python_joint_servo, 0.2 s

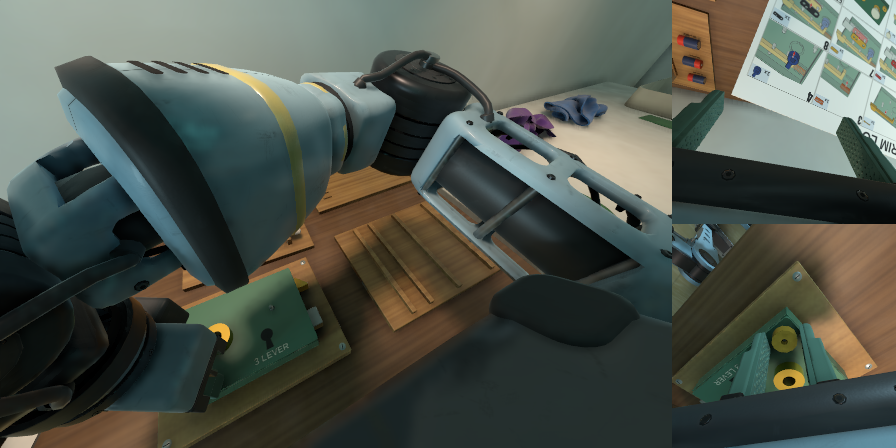R joints 136 -2 -82 110 -78 94 -39, 326 80 55, 1 -1 -100, 48 88 0, 30. L joints 169 60 -74 114 -67 114 -120, 397 300 317, 41 0 -91, 0 100 0, 110. Torso joints 259. Base. Head -27 48. Camera 228 -36 338, 60 -31 -74, -45 -89 0
right.servo_j([2.381, -0.030, -1.437, 1.915, -1.360, 1.639, -0.683])
right.gripper.move(0.030)
left.servo_j([2.958, 1.044, -1.298, 1.983, -1.162, 1.998, -2.089])
left.gripper.move(0.110)
torso.move(0.259)
base.move(0.000, 0.000, 0.000)
head.move(-0.472, 0.830)

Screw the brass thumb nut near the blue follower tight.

right.servo_j([2.344, -0.034, -1.408, 1.920, -1.388, 1.675, -1.187])
left.servo_j([2.959, 1.043, -1.298, 1.982, -1.162, 1.998, -2.089])
head.move(-0.470, 0.829)
